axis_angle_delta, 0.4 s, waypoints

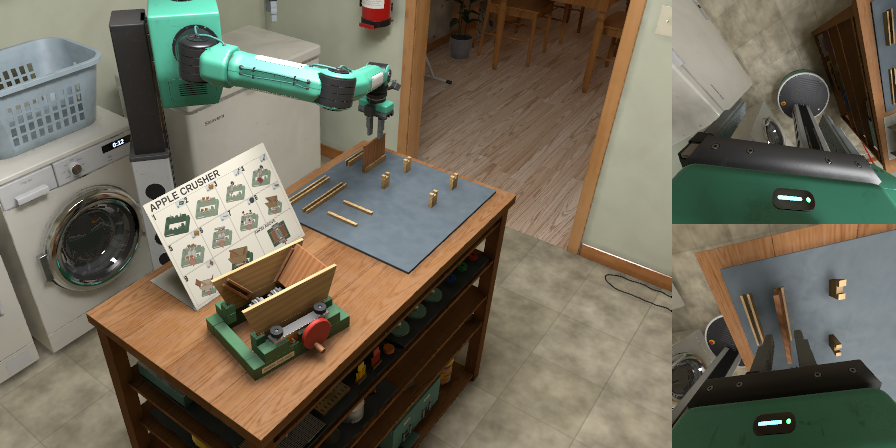R 624 -146 137, 0 0 -100, 63 -77 0, 30. L 352 281 429, -1 0 -100, 0 -100 0, 110. Base. Camera 70 -2018 1138, 18 80 -58, 98 -22 0

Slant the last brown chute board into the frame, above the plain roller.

right position: 0.0 -0.2 -6.4; rotation: -0.25 -0.73 0.63 0.6
left position: 0.0 0.0 0.0; rotation: 1.00 -0.05 0.01 0.1
base: 0.0 0.0 0.0
